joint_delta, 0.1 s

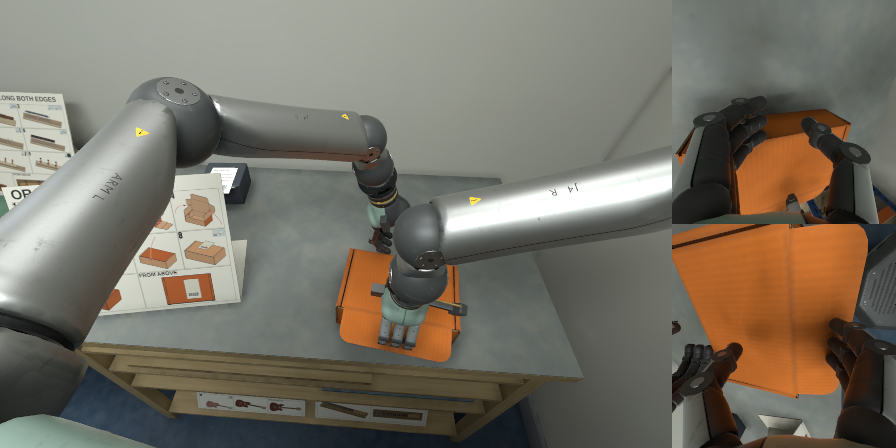R joints 101 11 -117 115 -66 -18 11, 469 -26 101, 31 1 -95, -95 -2 -31, 100, tips 0 -59 145, 23 58 146, 0 58 146, -23 59 146. L joints 95 12 -117 70 -46 17 -115, 649 -9 97, 9 -34 -94, -1 -94 34, 39, tips 0 29 145, 23 -28 147, 0 -28 147, -23 -28 147. Torso joints 810. Base. Camera 134 19 686, 66 16 -73, 24 -97 0

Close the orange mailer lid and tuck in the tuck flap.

R489466470530481385572499t500500500i500500500m500500500r500500500 L500499499497500502499501t500500500i500500500m500500500r500500500 B500500500
